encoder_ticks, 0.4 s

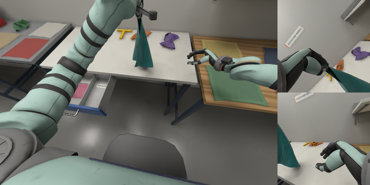R joints 75 80 -78 107 60 0 89, 577 -168 971, 10 83 -54, 98 0 18, 25, tips 12 21 104, 18 58 105, 3 58 105. L joints 77 33 -28 109 58 -121 90, 610 93 1132, 50 0 -87, -87 0 -50, 0, tips 13 -39 102, 18 -45 104, 4 -46 104. Torso joints 201. Base. Head 10 50. Camera 159 12 1305, 49 11 -87, 17 -98 -3
2900,2956,1160,3268,2728,2046,3056,25,12,21,104,18,58,105,3,58,105,2921,2425,1734,3283,2711,670,3070,0,13,-39,102,18,-45,104,4,-46,104,201,0,0,2048,2162,2616

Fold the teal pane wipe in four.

2968,2936,1065,3238,2732,2130,3083,25,12,21,105,18,58,105,3,58,105,3001,2410,1780,3222,2802,594,3069,0,14,-49,98,17,-37,100,3,-43,102,201,0,0,2048,2162,2616
